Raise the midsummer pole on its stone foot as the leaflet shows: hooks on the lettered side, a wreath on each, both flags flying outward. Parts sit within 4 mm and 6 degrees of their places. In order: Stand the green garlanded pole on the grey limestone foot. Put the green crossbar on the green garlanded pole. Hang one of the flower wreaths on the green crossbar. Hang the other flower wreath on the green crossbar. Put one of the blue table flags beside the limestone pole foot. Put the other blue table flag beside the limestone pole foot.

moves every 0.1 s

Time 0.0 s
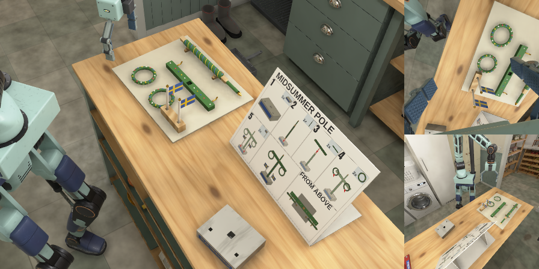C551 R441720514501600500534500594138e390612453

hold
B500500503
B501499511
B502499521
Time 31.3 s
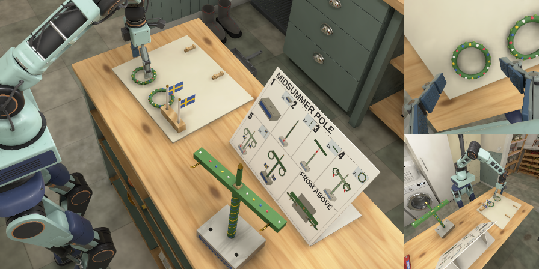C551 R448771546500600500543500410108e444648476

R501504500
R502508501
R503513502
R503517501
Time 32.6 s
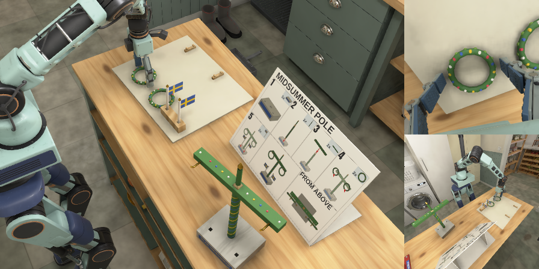C551 R449782547500600500543500410108e447655480

hold
hold
hold
hold
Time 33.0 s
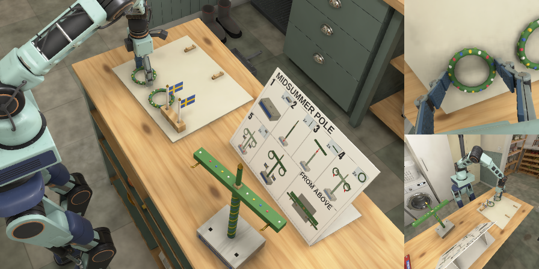C551 R449782547500600500543500410090e447655480

hold
hold
R500498500
R500494499
R500487495499503502500
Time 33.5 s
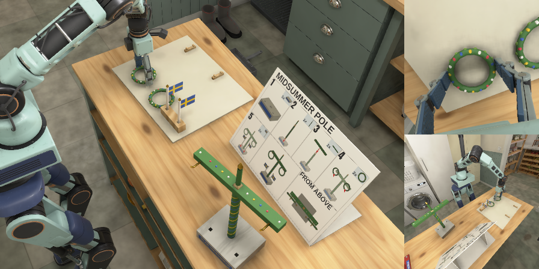C551 R449780546500600500542500409090e446654480

R499480490498507504500
R500474481498513508500e506490474
R500471471497518512500
R501470461497522514500
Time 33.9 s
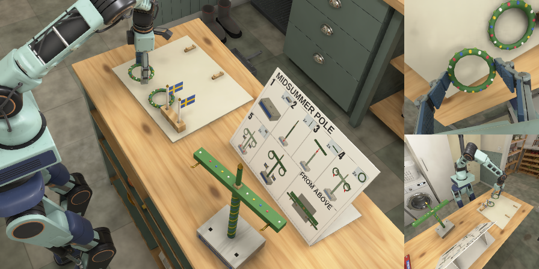C551 R449770538489599498525501403090e448649469

R500472454497524515500
R501475449499526516500
R502478447500526516500
R503480446501526515500
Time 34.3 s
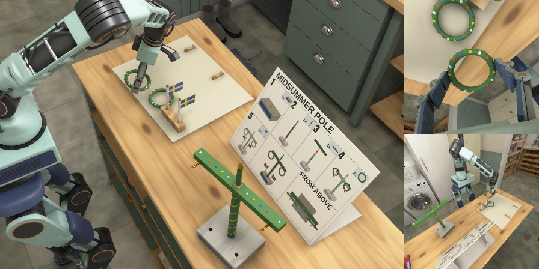C551 R450758514466594507482501402090e448643445

R503481447502526513500
R504483447504526512500
R505483445505526512500
R506484447506525511500
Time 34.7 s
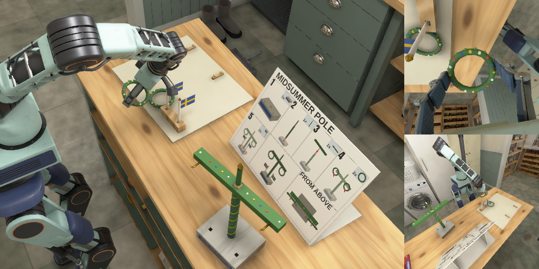C551 R452750490458586529445501416090e440638418

R507484446506526510500
R507485447507525509500
R508485447509525509500
R509485447510525508500
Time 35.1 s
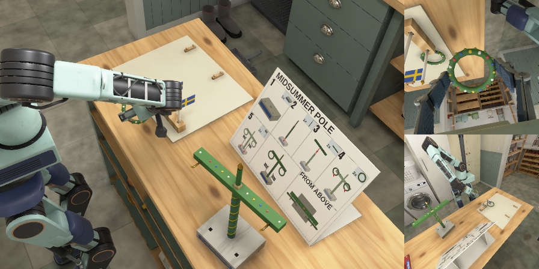C551 R455744466464575556417501444090e423637394

R510486447511525507500
R511486447512525506500
R512486447513525505500
R513486447514525504500
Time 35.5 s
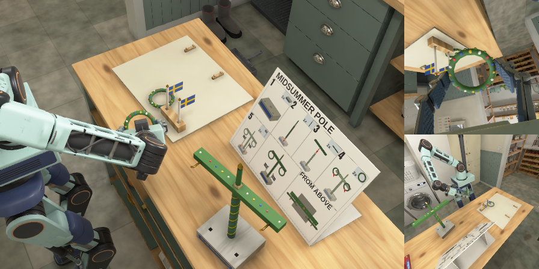C551 R459737443485560578402501480090e404641377

R515486447515525503500
R516486446515525501500
R517486448515525499500
R519487451515525497500
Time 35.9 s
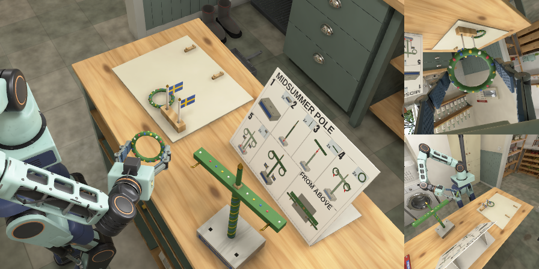C551 R467731419518540590402501519090e386649366

R521487450516525496500
R522487453515524495500
R525486456514524494500e467531486
R527487464513522493500e472531488
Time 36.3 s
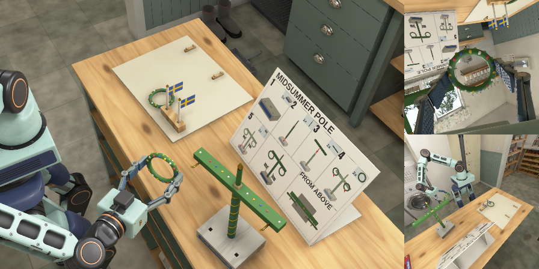C551 R477725399552518584415500552090e372661359

R528489472512521492500e479528491
R526492483509517493500e484524493
R521494491506513495500
R515496495504509497500
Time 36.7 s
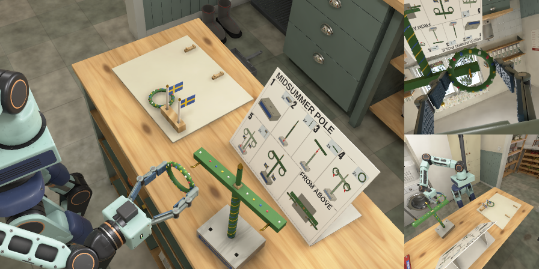C551 R487721392570502571429500570090e365672356

R510498499502505498500
R505499500501503499500
hold
hold
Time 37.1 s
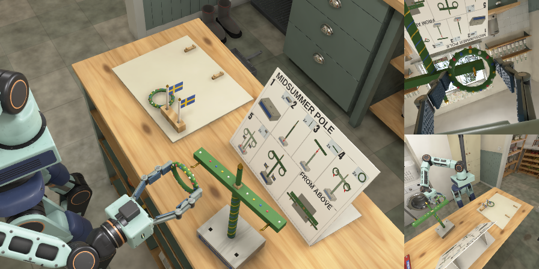C551 R489721392573500568432500573090e364675355

hold
R503501503
R506502506
R509503510500500499500
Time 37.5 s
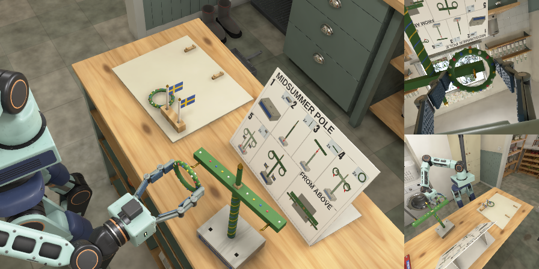C551 R490721393573500568432500573090e365675355

R511504512
R511504511
R510504510
R508504507
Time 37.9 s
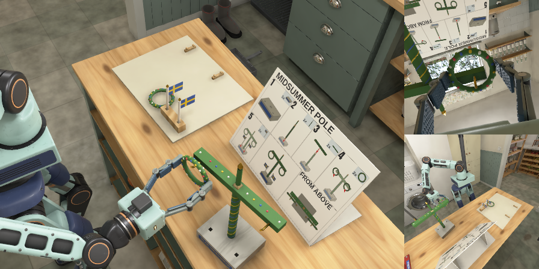C551 R495723398573499568432500573090e368678354

R505506505
R502506503
R500506502
R498505503
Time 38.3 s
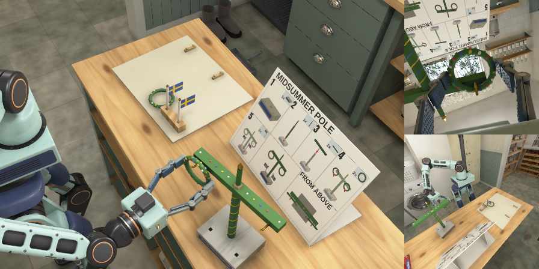C551 R496726400573500568432500573090e370681353

R497504504
R496503504
R497502503500500500532
hold
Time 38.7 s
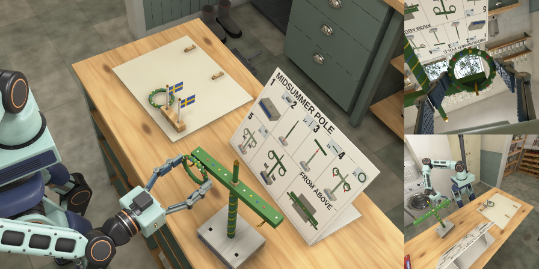C551 R495727401573499568432500573094e369682353

hold
hold
hold
hold
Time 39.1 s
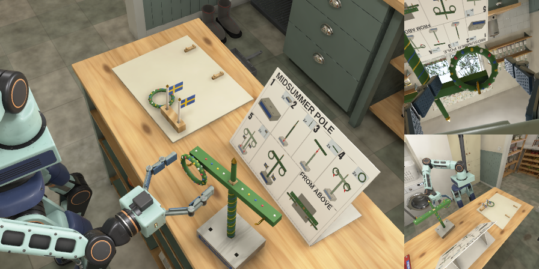C551 R495727401573499568432500573123e369682353

hold
hold
R497500498
R494500495
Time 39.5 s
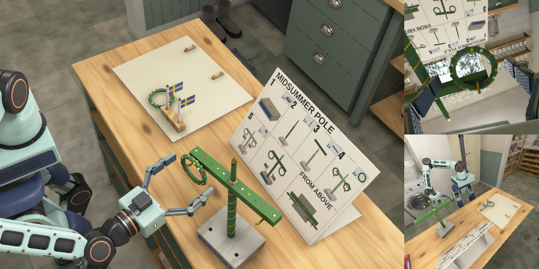C551 R494727400573499568432500573123e368681353

R490500491
R485500488500499501500
R476500488498497502500
R468500491496494503500
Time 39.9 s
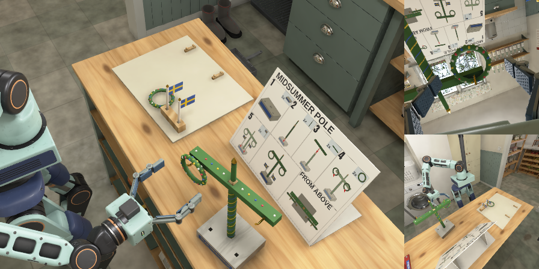C551 R487727396572502569431500572123e364678355

R462500503493490506500
R460500516490487508486
R463501532488484510500
R468501543487483510500
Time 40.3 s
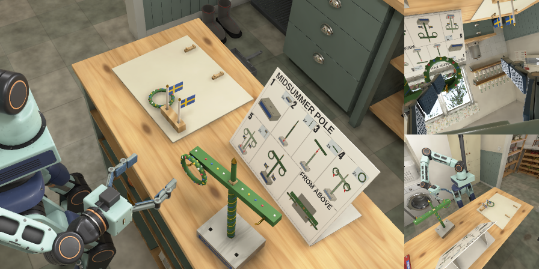C551 R469727405555522580417500556108e362660361

R475500551485482509500
R480500554485482508500
R485502556485482507500
R488503555484483506500
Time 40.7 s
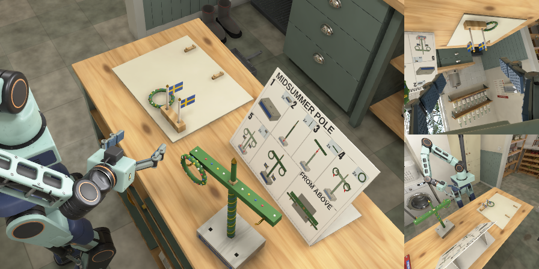C551 R461728428530546583406501533108e371641371

R491503556483483505500
R493503555484484505500
R495504555484483504500
R497505554484483502500
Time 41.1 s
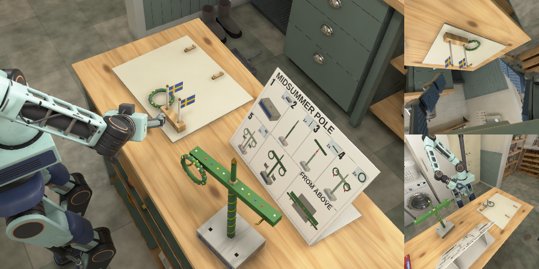C551 R458729452506568573400500508108e386626387

R499507554484484500500
R500508553484484499500
R501510552484484499500
R503512551484485498500
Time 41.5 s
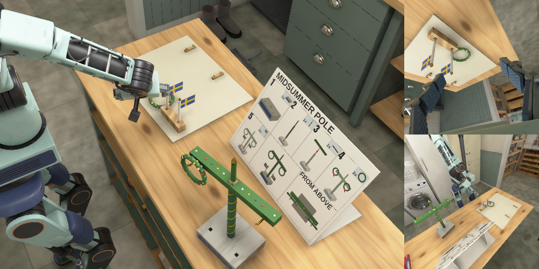C551 R459733476490584554401499483108e403619406

R504514551484484496500e539502535
R506516550484484495500e542510529
R507519547485485494500e545515530
R507522544486486493500e542517535
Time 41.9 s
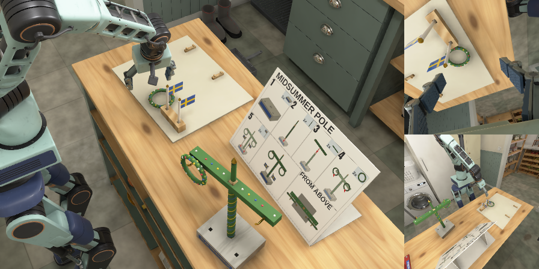C551 R462741497487595529408499461109e422623421

R507528541486485492500e538517547
R507534539485485491500
R507538533486486491500
R506541525489487491500
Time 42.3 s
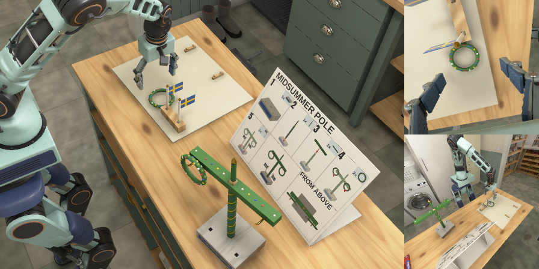C551 R465757513494600506419499441108e437631444

R504539517492491493500
R502533510495495496500
R501524505498497497500
R501515501
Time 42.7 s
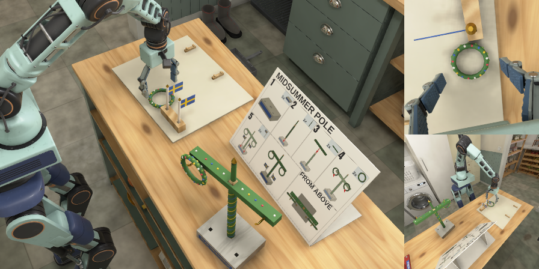C551 R466769518500600499424499435108e443639459

R500507500
hold
hold
hold
R501504500
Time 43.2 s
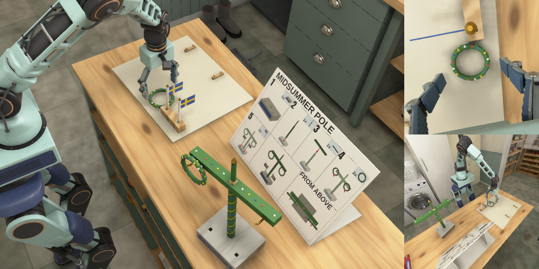C551 R466771518500600500424500435108e443640460

R502508500
R502513500500501500500
R502517500
R501518500
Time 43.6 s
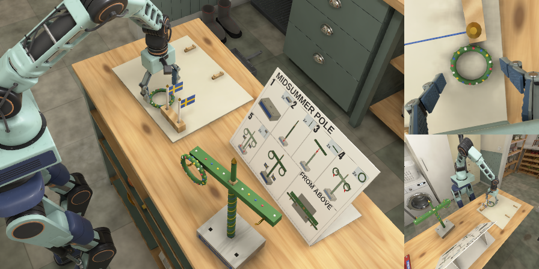C551 R467776518500600499423499436108e446643462

R500516500
R500512499
R500509500
hold
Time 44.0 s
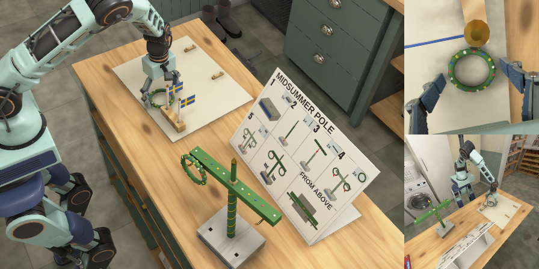C551 R467782518500600500423500436109e447646464

hold
hold
R500500500500500500474
hold
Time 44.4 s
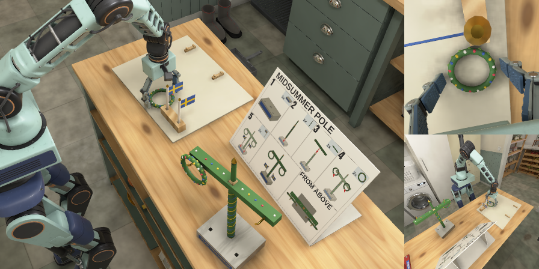C551 R467782518500600500423500436106e447646464

hold
hold
hold
hold
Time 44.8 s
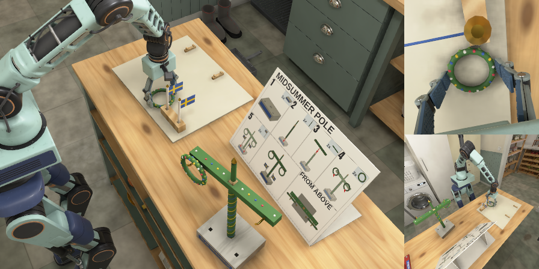C551 R467782518500600500423500436089e447646464

hold
R500501500500500500504
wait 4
R500498500
R499494500
R497484500
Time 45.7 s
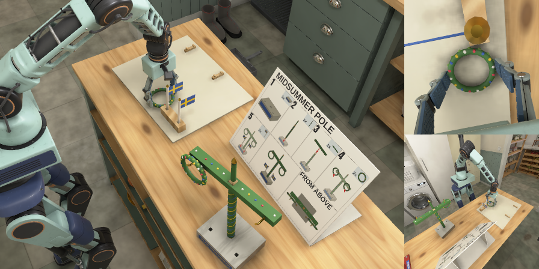C551 R467781518500600499423500436089e447645463

R493475501
R487466499e486478486
R482461494
R479459485
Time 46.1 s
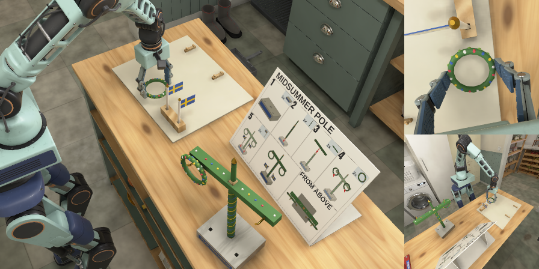C551 R462767517501600500423500436089e440636458

R477462475
R478469464500501501500
R481476456500503502500
R486482450501506502500
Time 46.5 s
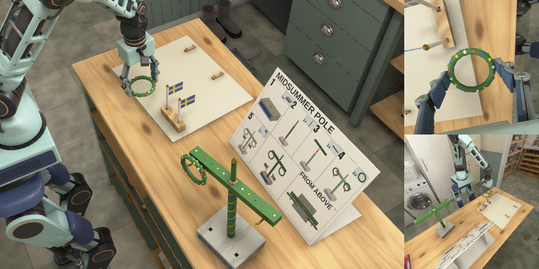C551 R453754505501600500423501437089e425621446

R490486445501509503500
R494490443502512503500
R498492444503514503500
R502493443505515504500
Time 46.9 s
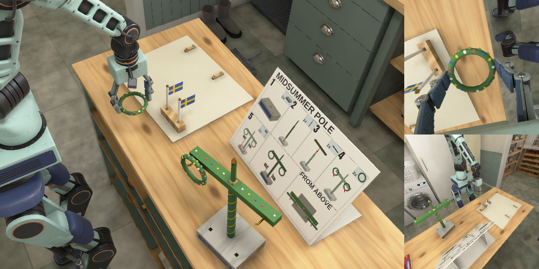C551 R449748478498600505413500452089e408613433

R505493444507516504500
R507493444508516503500
R509493443509516503500e483502469
R512493445510516503500
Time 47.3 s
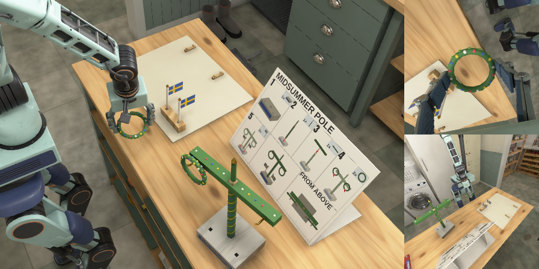C551 R452745453495598519404500474089e398612421

R515493444512516503500
R516492445514516502500
R518492446515516501500
R520491447516516500500
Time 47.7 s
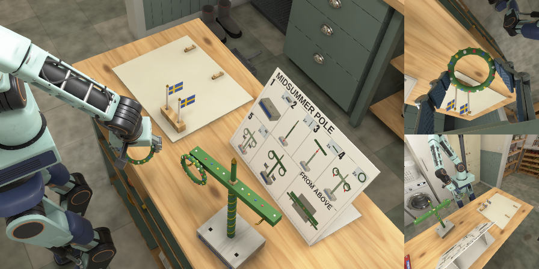C551 R459741428499592540400500498089e394619401

R522491448518516499500
R523491449519516498500
R525490449519516497500
R527489450520516495500
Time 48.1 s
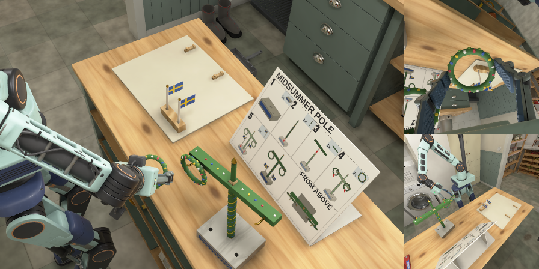C551 R469737405514576563402500522089e389633380

R529489451520516493500
R531489451521517491500e488549461
R533488453521517490500e490551466
R535487453521517489500e493553471
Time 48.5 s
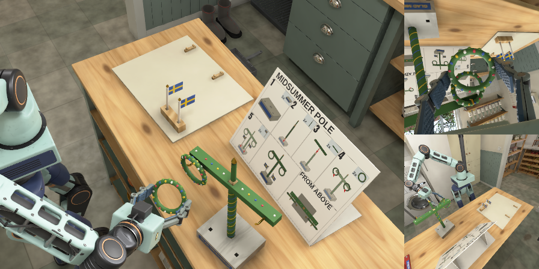C551 R480732386535554576409500542089e385654363

R537486456520516488500e496553476
R541486458519516486500e501554480
R543486461518516486500
R543486467515513488500
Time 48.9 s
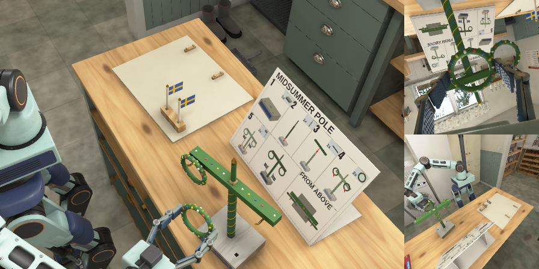C551 R499726365563518576423500564089e387677355

R542487473512511490500
R541489481508508493500
R537491489505505495500
R532492495
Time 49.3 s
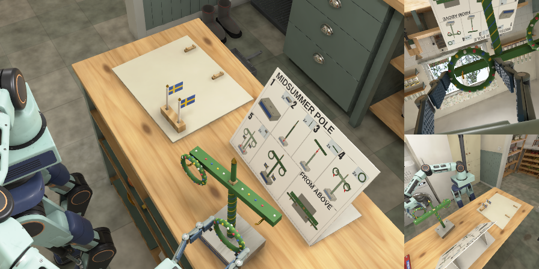C551 R515721355572501570430500572089e398691355

R526494498
R519495500
R512497500
hold
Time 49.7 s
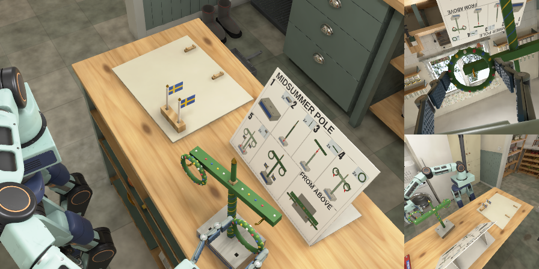C551 R523719354572500569431500572089e406693357

R502499501
hold
hold
R502500503
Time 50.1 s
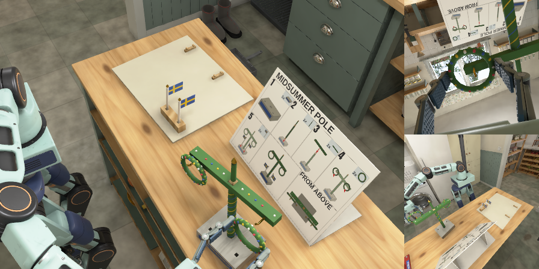C551 R524719354573500569431500573089e406693357

R504501506500501500500
R508501509
R510502511
R511503512
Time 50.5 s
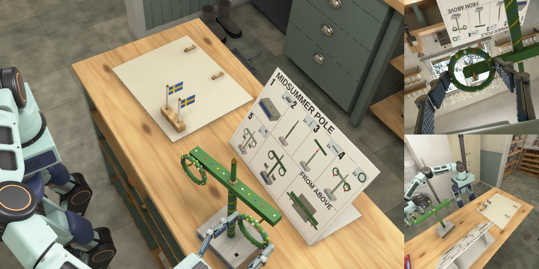C551 R526719357573500568432500573089e407693357

R510503511
R508504507
R505506504
R503506502
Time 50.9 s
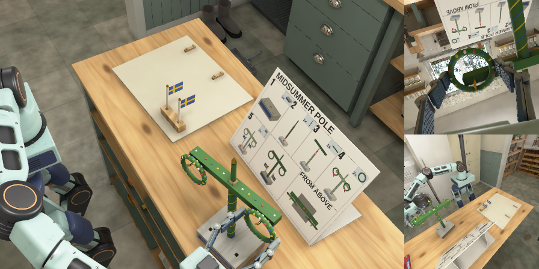C551 R530722361573500568432500573089e409694358

R503506501
R503505498
R503505497
R504504496
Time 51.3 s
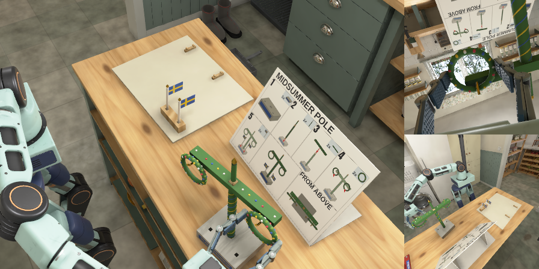C551 R532724361573500568432500573089e411696359

R504504495
R504503496
R502502497499500500533
R501501499
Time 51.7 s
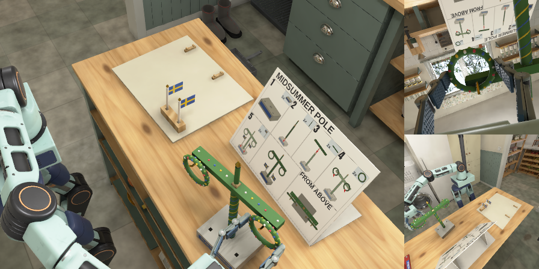C551 R533725359573500568432500573091e414698360

hold
hold
hold
hold
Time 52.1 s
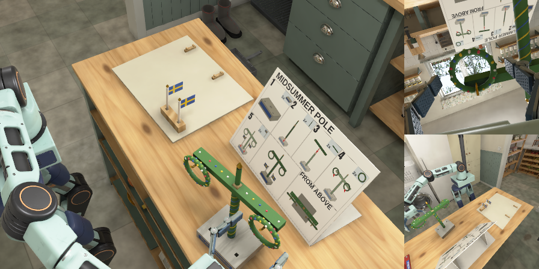C551 R533725359573501568432500573122e414698360

hold
hold
hold
hold
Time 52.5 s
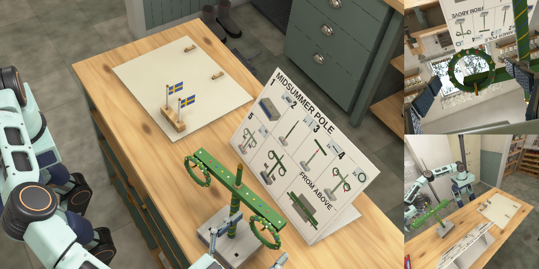C551 R533725359573501568432500573122e414698360

hold
hold
hold
hold
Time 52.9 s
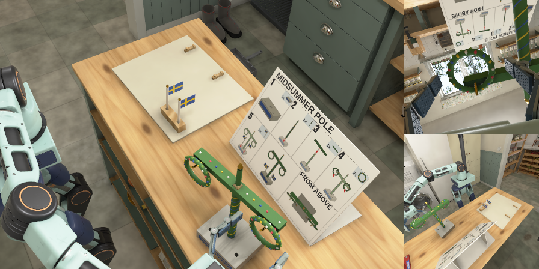C551 R533725359573501568432500573122e414698360

R498500497
R495500495
R489501491
R483501488499500501500
